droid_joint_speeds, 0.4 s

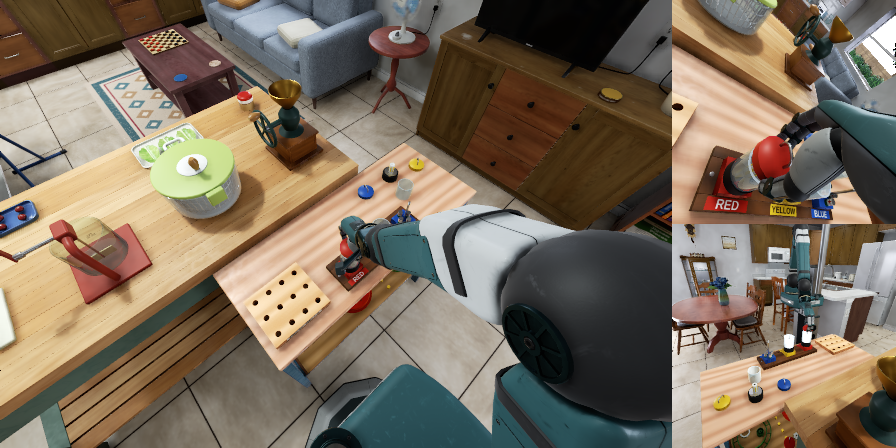R joints -67 25 124 -8 -3, 246 474 150, 4 1 -100, 35 94 3, 48, tips 14 13 124, 24 76 125, 6 76 125. Torso joints 726. Base. Head 50 57. Camera -15 227 805, 35 42 -84, 77 -64 0

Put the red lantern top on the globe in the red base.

[0.00, 0.03, 0.00, -0.03, -0.09, 0.66, 0.000, 0.000, 0.000, 0.000, 0.000, 0.000, 0.000, 0.000, 0.000, 0.000, 0.000, 0.000, 0.000, 0.00, 0.00]
